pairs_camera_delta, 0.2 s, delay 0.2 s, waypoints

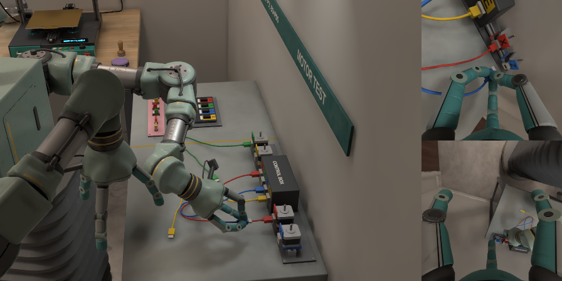R -173 127 937, 1 84 55, 13 -55 83, 142, tips 0 -82 147, 71 41 147, -71 41 147. L 73 186 1238, 75 49 45, 65 -68 -33, 5, tips 0 4 144, 13 -5 145, -13 -4 145. Base. Camera 914, -1 -84 -55

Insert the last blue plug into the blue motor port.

R: position x=+0 y=+0 z=+0 rotation rx=+0.0 ry=+0.0 rz=+0.0 | L: position x=+46 y=+41 z=-13 rotation rx=+0.4 ry=+5.4 rz=+1.3 grip=-5 thumb thumb_x=+0 thumb_y=-4 thumb_z=-2 index index_x=-20 index_y=+4 index_z=-11 middle middle_x=+20 middle_y=+4 middle_z=-11 | base forward=+0 left=+0 turn_left=+0.0
